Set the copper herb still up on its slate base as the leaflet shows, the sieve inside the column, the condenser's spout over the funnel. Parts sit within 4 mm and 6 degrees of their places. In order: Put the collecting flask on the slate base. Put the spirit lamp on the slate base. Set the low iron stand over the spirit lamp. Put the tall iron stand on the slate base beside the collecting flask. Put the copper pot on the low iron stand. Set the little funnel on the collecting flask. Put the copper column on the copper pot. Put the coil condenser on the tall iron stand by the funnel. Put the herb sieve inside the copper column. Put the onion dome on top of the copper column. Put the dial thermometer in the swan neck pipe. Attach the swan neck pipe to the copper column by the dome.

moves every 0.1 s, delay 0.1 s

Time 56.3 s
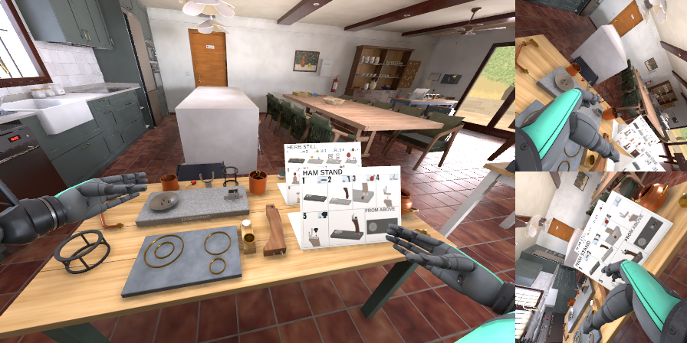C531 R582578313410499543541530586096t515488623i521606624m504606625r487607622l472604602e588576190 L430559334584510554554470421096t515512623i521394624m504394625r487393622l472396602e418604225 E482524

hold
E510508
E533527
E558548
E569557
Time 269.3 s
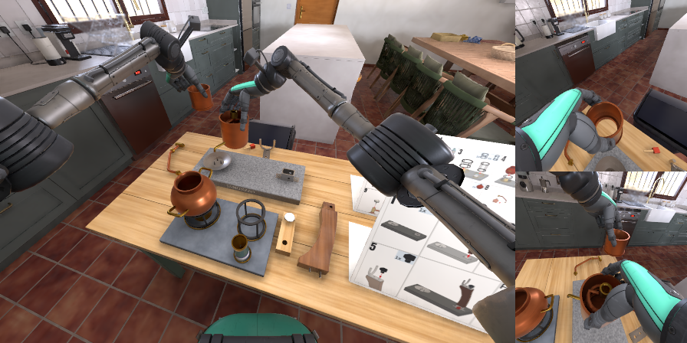C546 R477567377462587470432495573088t514493624i520595626m504598626r487595622l472593608e546540300 L443556409536587533569499428068t515493625i523410625m506410625r490457556l478459551e414532297 E500538

B487461532
B490470525
B493481515
B496491507
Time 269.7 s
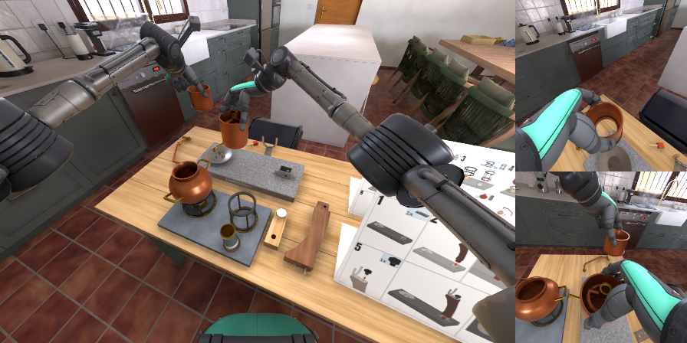C546 R477567377461587470432495573088t514493624i520595626m504598626r487595622l472593608e547541300 L443556409536587534569499428068t515493625i523410625m506410625r490457556l478459551e415533296 E500538

Rt500537502r501494501 B495491507
B491483515
B484473524
B480465530
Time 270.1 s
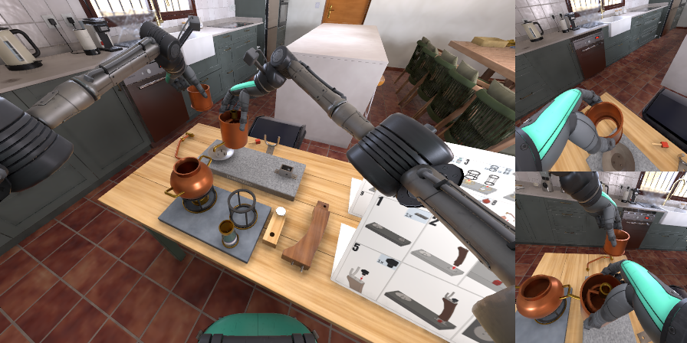C546 R477568376462588470432496573088t514493624i520595626m504598626r487595623l472593608e549540299 L443558408536587533569498428068t515493625i523410625m506410625r490457556l478459551e417532295 E500538

B477459534
B476458536
B477460535
B480464532
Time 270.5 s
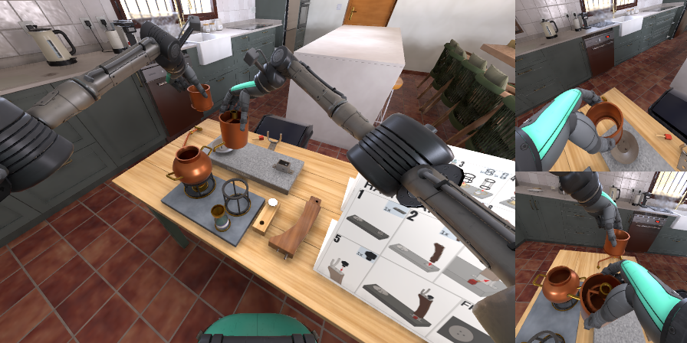C546 R477567377462587470432495573088t514493624i520595626m504598626r487595623l472593608e546540301 L443556409536587534569499428068t515493625i523410625m506410625r490457556l478459551e414533297 E500538

B483471526
L500499500 B488481517
B494491508
B495493507
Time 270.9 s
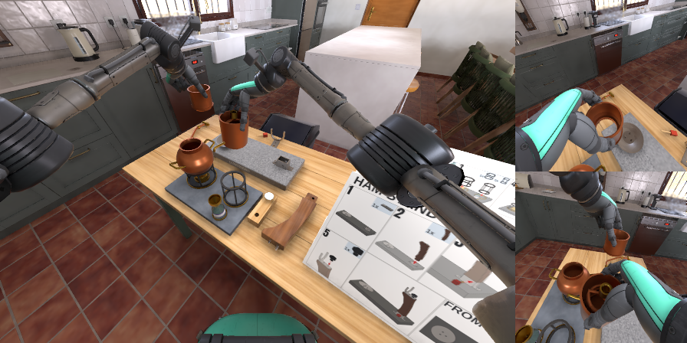C546 R477567377461587471432495573088t514493624i520595626m504598626r487595623l472593608e547541300 L443556409536587534569499428068t515493625i523410625m506410625r490457556l478459551e415533296 E500538

B489487513
B480477522
B473469530
B469464535
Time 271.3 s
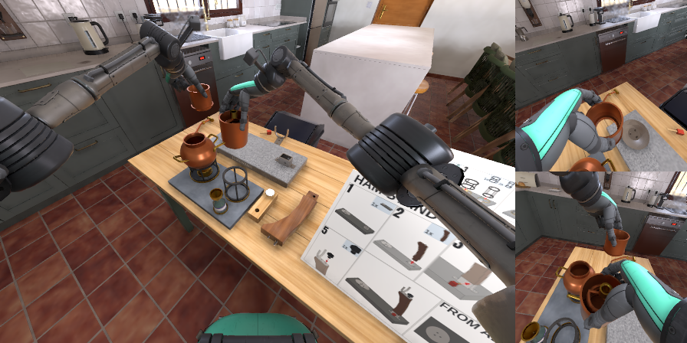C546 R477568376462587470432496573088t514493624i520595626m504598626r487595623l472593608e548540299 L443558408536587533569498428068t515493625i523410625m506410625r490457556l478459551e416532295 E500538

B468462537
B470464536
B474468532
B479475525
